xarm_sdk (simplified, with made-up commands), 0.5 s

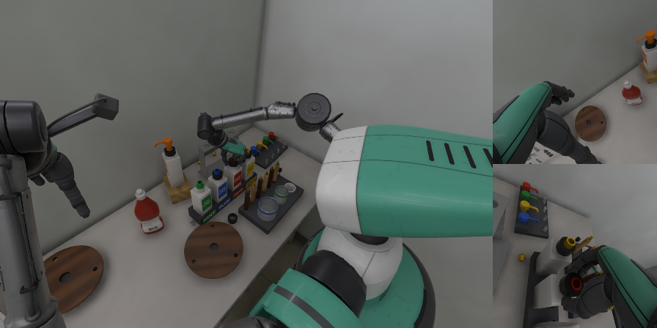R 540 -131 188, 1 -1 -100, -46 -89 1, 36, tips 16 20 124, 24 71 125, 6 71 125, -10 43 56, -22 41 51. L 481 352 472, 0 -1 -100, -100 0 0, 96, tips 15 12 123, 21 -106 124, 4 -106 125, -13 -107 122, -28 -104 102. Base. Camera 97 348 800, 45 -57 -69, -74 -67 7
right.set_servo_cartesian([540.5, -130.8, 187.5, 179.6, -0.7, -27.4])
right.set_gripper_position(317)
right.move_thumb(15.6, 20.2, 124.5)
right.move_index(23.6, 71.5, 125.4)
right.move_middle(6.3, 70.6, 125.4)
right.move_ring(-9.7, 42.9, 56.1)
right.move_little(-22.0, 41.5, 50.8)
left.set_servo_cartesian([481.4, 352.2, 471.6, 179.9, -0.5, -90.0])
left.set_gripper_position(850)
left.move_thumb(15.0, 12.0, 123.1)
left.move_index(21.1, -105.7, 124.2)
left.move_middle(4.0, -106.2, 125.3)
left.move_ring(-12.5, -106.9, 121.5)
left.move_little(-28.1, -104.4, 102.2)
base.move(0.0, 0.0, 0.0)

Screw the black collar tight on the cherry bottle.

right.set_servo_cartesian([542.1, -132.7, 187.6, 180.1, 0.0, 31.8])
right.set_gripper_position(415)
right.move_thumb(14.9, 15.4, 124.5)
right.move_index(23.6, 77.2, 125.3)
right.move_middle(6.3, 77.6, 125.4)
right.move_ring(-9.7, 41.2, 61.4)
right.move_little(-21.4, 39.8, 55.7)
left.set_servo_cartesian([481.5, 351.9, 471.6, 179.9, -0.5, -90.0])
base.move(-0.1, 0.0, 0.0)
